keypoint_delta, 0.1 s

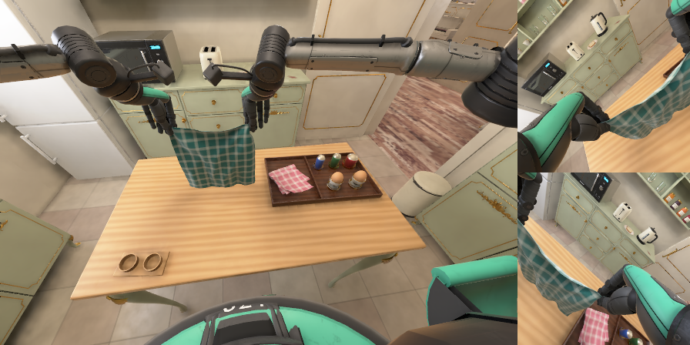R -19 275 432, 0 100 -1, -27 1 96, 0, tips 13 43 125, 24 48 125, 4 50 125, -12 47 122, -28 49 109. L -241 270 404, 0 100 0, -2 0 -100, 0, tips 15 -45 124, 22 -53 126, 4 -49 124, -13 -47 121, -27 -49 109. Base. Head -8 46. Camera 567, 0 74 68, 100 0 0

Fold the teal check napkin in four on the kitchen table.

R498509524498501507498500507t504522491i496489496m500494497l500500500 L496509524500501507500500507t503480491i498515494m500505498l500499500 B500500500
